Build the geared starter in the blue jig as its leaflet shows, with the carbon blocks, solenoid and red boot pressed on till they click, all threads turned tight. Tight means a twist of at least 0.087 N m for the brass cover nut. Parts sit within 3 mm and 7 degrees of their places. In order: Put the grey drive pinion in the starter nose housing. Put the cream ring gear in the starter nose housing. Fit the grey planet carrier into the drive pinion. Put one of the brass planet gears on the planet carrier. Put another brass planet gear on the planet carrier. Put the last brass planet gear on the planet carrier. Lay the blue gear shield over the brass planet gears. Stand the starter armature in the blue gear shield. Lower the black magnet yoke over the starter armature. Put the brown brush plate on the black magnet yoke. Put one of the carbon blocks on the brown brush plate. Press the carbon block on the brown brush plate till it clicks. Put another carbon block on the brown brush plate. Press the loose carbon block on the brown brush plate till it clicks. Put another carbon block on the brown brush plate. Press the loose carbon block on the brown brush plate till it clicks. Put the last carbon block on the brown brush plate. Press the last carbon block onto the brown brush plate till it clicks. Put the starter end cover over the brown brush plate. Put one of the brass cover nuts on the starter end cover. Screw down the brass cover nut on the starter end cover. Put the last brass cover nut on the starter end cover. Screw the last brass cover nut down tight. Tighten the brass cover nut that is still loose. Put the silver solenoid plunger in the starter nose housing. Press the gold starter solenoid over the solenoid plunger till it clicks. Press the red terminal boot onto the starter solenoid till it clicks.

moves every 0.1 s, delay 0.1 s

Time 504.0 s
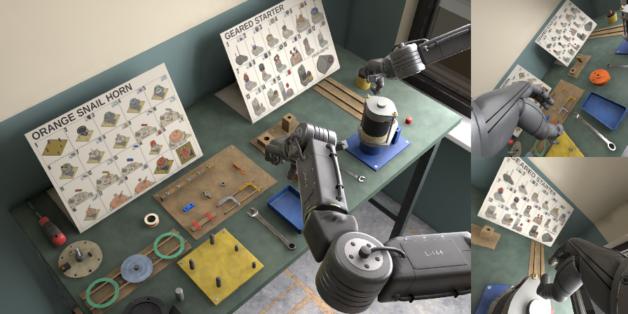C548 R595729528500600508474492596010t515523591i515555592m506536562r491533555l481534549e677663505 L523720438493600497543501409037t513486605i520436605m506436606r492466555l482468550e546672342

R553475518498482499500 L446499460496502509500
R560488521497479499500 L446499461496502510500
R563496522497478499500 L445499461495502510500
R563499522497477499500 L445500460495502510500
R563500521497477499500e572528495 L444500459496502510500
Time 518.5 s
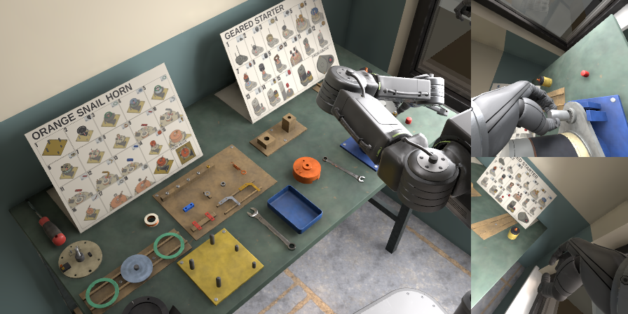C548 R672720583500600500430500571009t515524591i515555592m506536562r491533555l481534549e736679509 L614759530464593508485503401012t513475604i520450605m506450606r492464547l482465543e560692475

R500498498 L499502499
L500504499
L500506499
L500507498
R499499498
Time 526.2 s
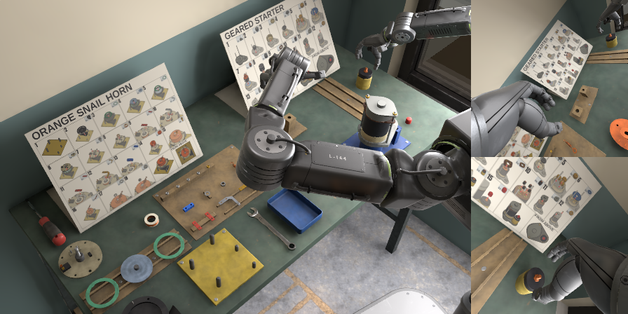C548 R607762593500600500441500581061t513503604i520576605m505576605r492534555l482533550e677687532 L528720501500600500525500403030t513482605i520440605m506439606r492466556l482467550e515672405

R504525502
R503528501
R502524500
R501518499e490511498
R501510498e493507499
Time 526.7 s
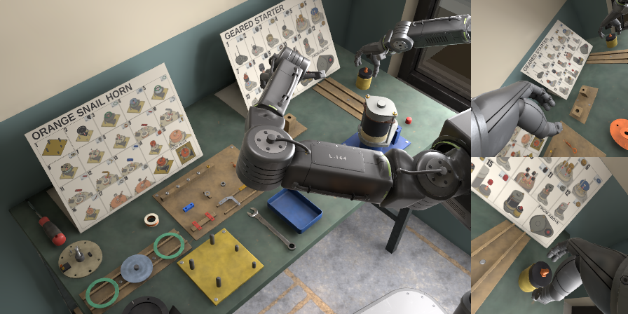C548 R608772594500600500441500580061t513503604i520576605m505576605r492534555l482533550e674695532 L528720501500600500525500403030t513482605i520440605m506439606r492466556l482467550e515672405

Re496503499
hold
Rt500504500i500496500m500497500
Rt500507500i500494500m500495500
Ri500494500
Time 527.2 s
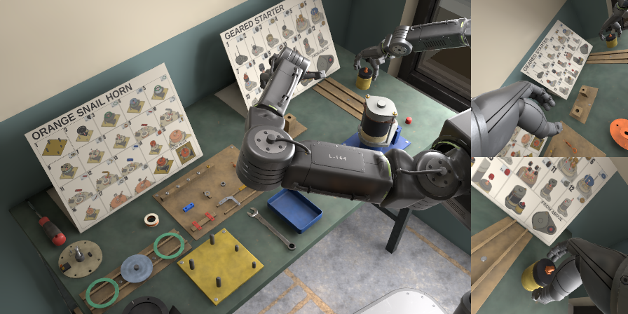C548 R608774594500600500441500581058t513504604i520574605m505575605r492534555l482533550e673695532 L528720501500600500525500403030t513482605i520440605m506439606r492466556l482467550e515672405

Rt500506500i500494500m500495500
Rt500505500i500494500m500495500
Rt500505500m500495500
Rt500504500i500495500m500495500
Rt500499500i500500501m500495500
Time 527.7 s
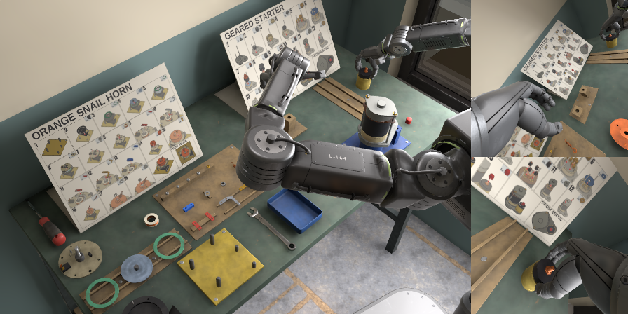C548 R608774594500600500441500580042t513512604i520566605m505567605r492534555l482533550e673695532 L528720501500600500525500403030t513482605i520440605m506439606r492466556l482467550e515672405

Rm500495500
Rt500509499i500496499m500496499
Rt502528494i499486497m500488496r500500498l500500498
Rt504543484i498478494m499480492
Rt504543482i498478494m499479491r500500497l501500498
Rt504540484m500479492l501500498
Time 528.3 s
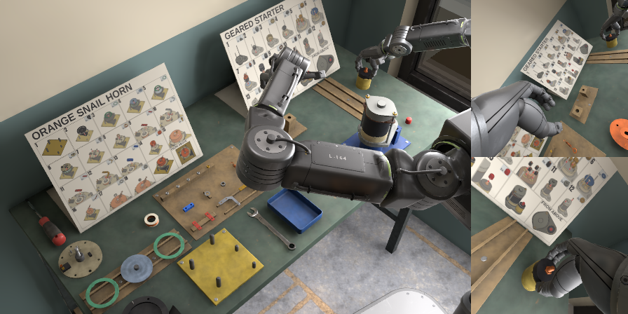C548 R608774593500600500441500581037t513515604i520564605m504564605r492534553l482533548e673695532 L528720501500600500525500403030t513482605i520440605m506439606r492466556l482467550e515672405

Rr500500498
Rr500500498l500500498
Rr500500498l500500498
hold
Rr500500498l500501498
R501492499t503534488i497481495m499482494r500500498
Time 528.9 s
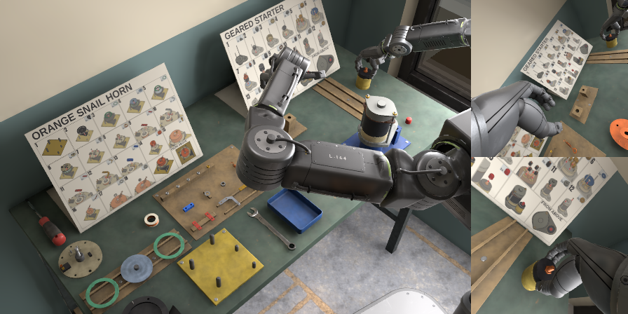C548 R608774594500600500441500581037t513515605i521564605m506564605r492533550l482533545e673695532 L528720501500600500525500403030t513482605i520440605m506439606r492466556l482467550e515672405

R501479499l500501498
R501461499t503536487i497480495m499481494r500501498
R501444499t504540483i497478494m500479492l500501499
R501434494500499500500t505544480i497476493m500477491e516464501
R502431489500498500500t505545478i497474492m499476490r500501499e516460500
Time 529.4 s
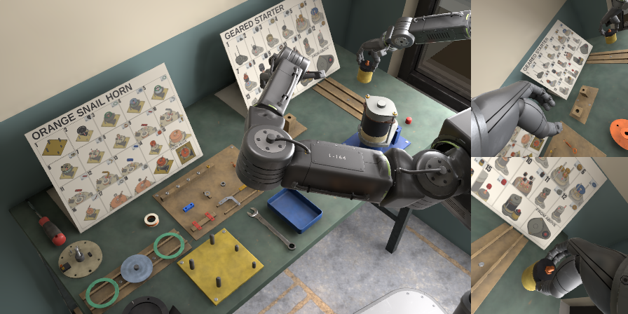C548 R608764594500600500441500581037t513515605i520564605m505564605r492534548l482534543e676689532 L528720502500600500525500403030t513482605i520440605m506439606r492466556l482467550e515672405

R503439475500495500500m499476490
R504455458500492500500r500501500
R506473443500489499500
R506486435499487499500e533490495
R507493431499487499500
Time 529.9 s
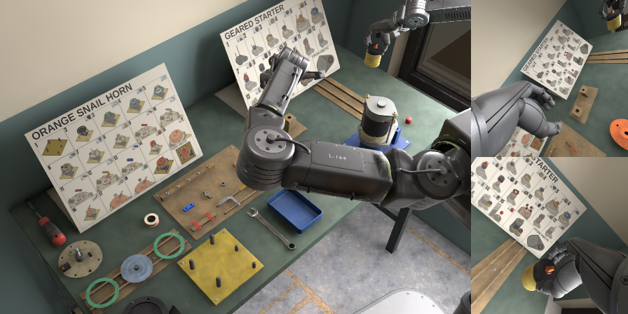C548 R609743582500600501435499576036t513515604i520564605m505564605r492535547l482535543e688674531 L528720501500600500525500403030t513482605i520440605m506439606r492466556l482467550e515672405

R506497430499486500500
R506498430499486500500
R506498430499486499500
R506498430500486499500e516497495
R507498431500486499500e512498496
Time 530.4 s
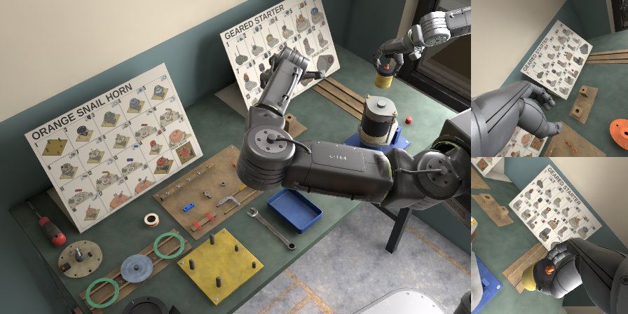C548 R612741553501600501421500561036t512515604i521564605m505564605r492535547l482535543e701672529 L528720501500600500525500403030t513482605i520440605m506439606r492466556l482467550e515672405

R506502439499488499500e507501498
R505509455499491500500e503505500
R503512472e497506501
R501508486499497500500
hold
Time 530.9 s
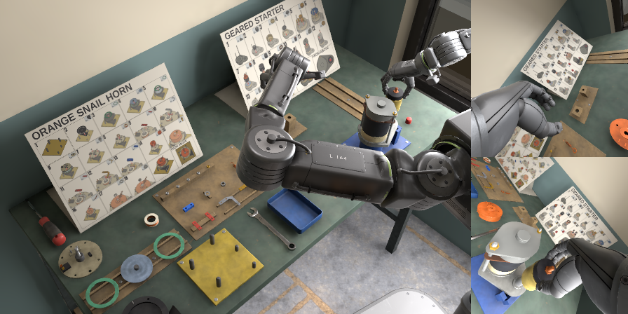C548 R614744531501600502412500548036t512515605i521564605m505564605r492535547l482535543e704674528 L528720501500600500525500403030t513482605i520440605m506439606r492466556l482467550e515672405

hold
hold
hold
R501501499499500500500
R501503499
R501504499t507545478r499501499
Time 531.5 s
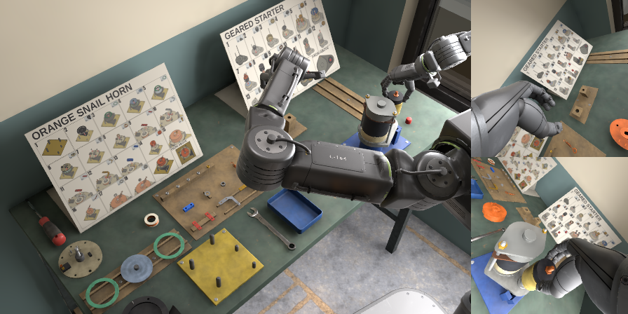C548 R614745530502600500412501547036t512515605i521564605m505564605r492535547l482535543e704674528 L528720501500600500525500403030t513482605i520440605m506439606r492466556l482467550e515672405

R501504499
R501504499
R501504498
hold
hold
